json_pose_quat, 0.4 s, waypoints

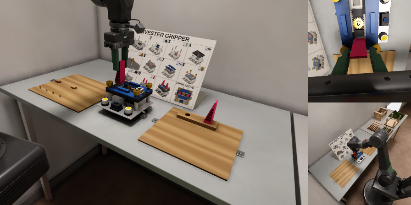R 520 -155 165, 1 0 -100, -98 21 0, 38. Base. Camera -116 -477 399, 85 24 -47, 31 -95 7
{"arm": {"position": [0.520, -0.155, 0.165], "rotation": [0.002, -0.627, 0.779, -0.001], "gripper": 0.038}, "base": [0.000, 0.000, 0.000]}

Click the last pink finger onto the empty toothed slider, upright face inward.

{"arm": {"position": [0.520, -0.188, 0.204], "rotation": [0.002, -0.627, 0.779, 0.000], "gripper": 0.046}}
